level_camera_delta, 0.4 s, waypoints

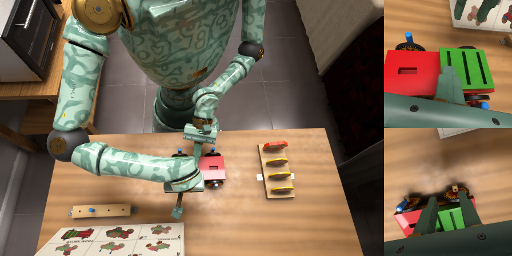R -14 762 134, -1 100 0, -100 -1 -3, 34. L 26 795 241, -14 60 -79, -98 0 18, 0. Base. Camera 885, 1 91 42, 100 -1 0

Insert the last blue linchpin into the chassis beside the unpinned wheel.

R401500480500501500500 L502510501503500499500 B500500500
